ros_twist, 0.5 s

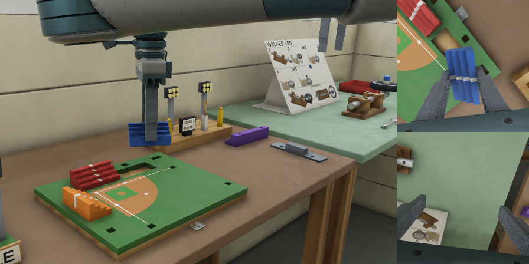R 472 -501 266, 0 0 -100, 0 100 0, 128. L 589 208 103, 0 0 -100, 81 -59 0, 43. Base. Camera -19 803 367, 59 -75 -29, -78 -63 4

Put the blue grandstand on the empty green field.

right_twist: {linear: {x: 0.000, y: 0.000, z: 0.000}, angular: {x: 0.00, y: 0.00, z: 0.00}}
right_gripper: {position: 0.128}
left_twist: {linear: {x: 0.006, y: 0.060, z: -0.056}, angular: {x: 0.00, y: 0.00, z: 0.81}}
left_gripper: {position: 0.033}
cmd_vel: {linear: {x: 0.000, y: 0.000}, angular: {z: 0.000}}
